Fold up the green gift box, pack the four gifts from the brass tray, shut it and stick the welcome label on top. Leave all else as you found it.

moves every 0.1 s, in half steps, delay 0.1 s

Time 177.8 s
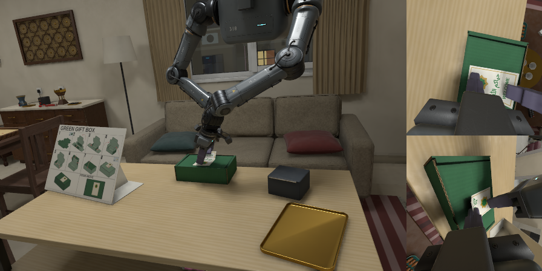C516 R494612558475571434475429433001e462531652 L484615541465593513535500594000e577520525

R515460542
R501454547500502497500
R481454542501504492500 L503506500
R453456543503506485500e433436536 L503496500
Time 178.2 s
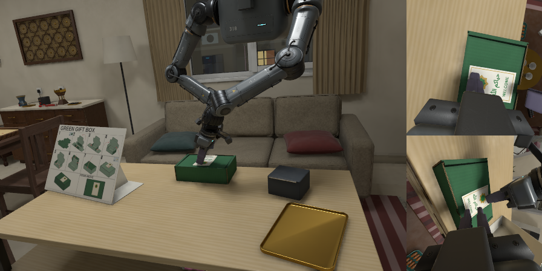C516 R496605565476571434474430434017e459528658 L484615541465593513535500594000e577520525

R429456543505508478500 L504484507
R414454541505508475500 L509484532
R413454543506508474500 L520496551
R417456544506510474500 L518514543
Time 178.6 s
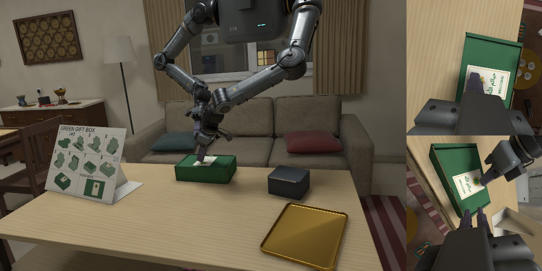C516 R482595574484576437460437433017e442508667 L485613544465593513535500594000e580521524

R423458542505510475500 L507524515
R451474526504506483500 L501518502
R484492509 L500506500
L503496500
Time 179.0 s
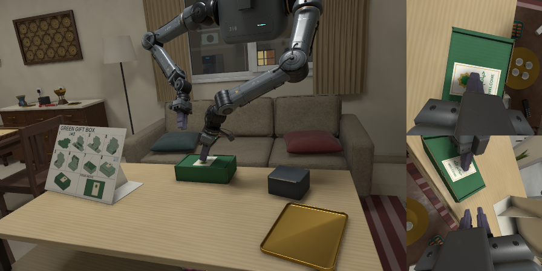C516 R466586583493581441446447434017e432484673 L487615549465593513535500594000e582523526

L505484509e503494492
L515484540e513502497
L523498564
L521516553
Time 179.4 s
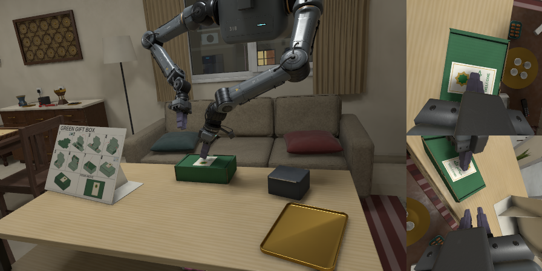C516 R466586583493581441446448434017e432484673 L489613553465593513535500594000e583523526

L507522520
L497516500
L500508500
hold
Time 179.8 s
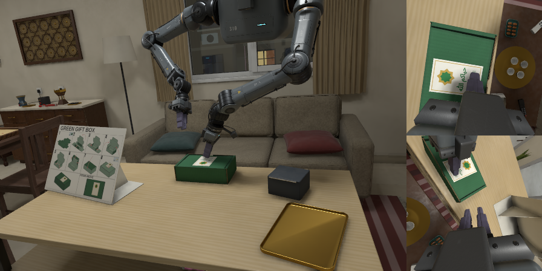C516 R466586583493581441446448434017e432484673 L491616560465593513535500594000e584525528

hold
R501500502500500500540 L504470499
R501500502500500500540 L514436498500496500540
R502500499500500500540 L539428488498484501540
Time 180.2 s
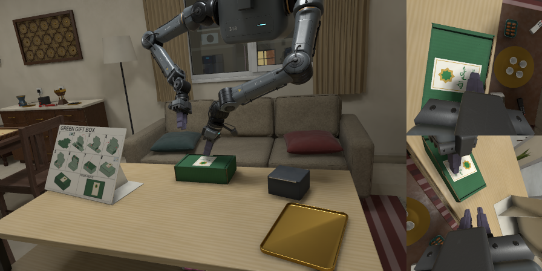C516 R466587583493581442446448434017e432484673 L492611560465593513534500594000e585525527

R500500500500500500540 L570442480498474501540e582498467
R500500500500500500540 L593452476497466503540e603498470
R500500500500500500533 L600456473498462504540e614496479
L604458474498462504540e616490485
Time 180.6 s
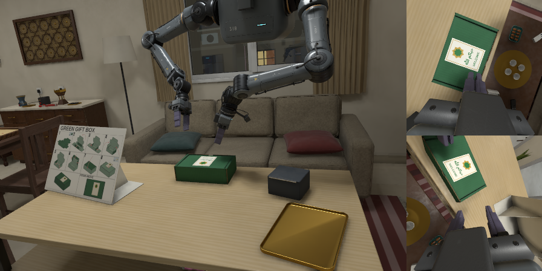C516 R466586583493581441446448434059e432484673 L508598556461592503514502599013e602525521

L604456474497462503540e613484491
L604456474497462503535e611476495
L597460475498464504500e602470497
L562476484498476501500e564480498
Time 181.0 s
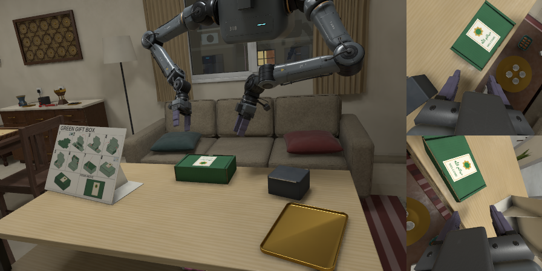C516 R466587583493581442446448434070e432484673 L534588549459591489482504598070e633519518

L520492493
hold
L500500500500500500500
hold
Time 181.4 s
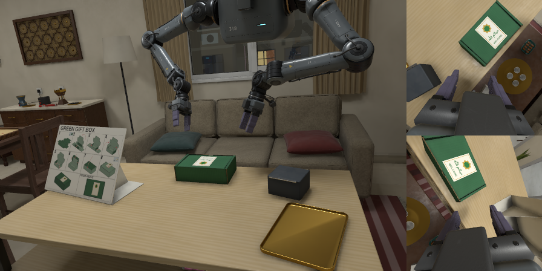C516 R466586583493581442446448434070e432484673 L536586549460591487478504597070e635519518

hold
hold
hold
hold
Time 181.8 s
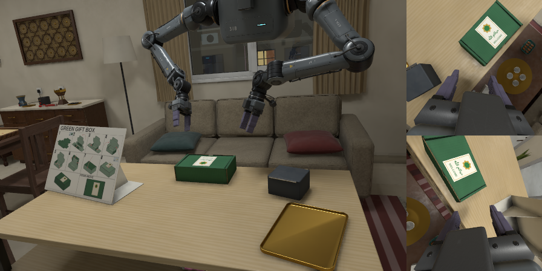C516 R466587583493581442446448434070e432484673 L536586549460591487478504598070e635518518

hold
hold
hold
hold
